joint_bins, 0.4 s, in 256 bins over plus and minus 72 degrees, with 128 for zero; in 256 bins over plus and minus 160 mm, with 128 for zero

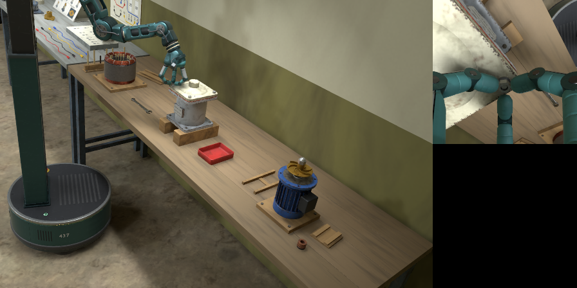R joints 32 24 84 -11 -70 -163, 489 -282 228, 0 0 -100, -66 75 0, 17, tips 0 -17 136, 14 8 136, -15 9 136. Torso joints 834. Base. Camera -3 -1971 986, 35 79 -51, 94 -33 13

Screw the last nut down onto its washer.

129 127 129 131 129 122 30 128 128 128 128 128 128 128 128 128 128 128 128 128
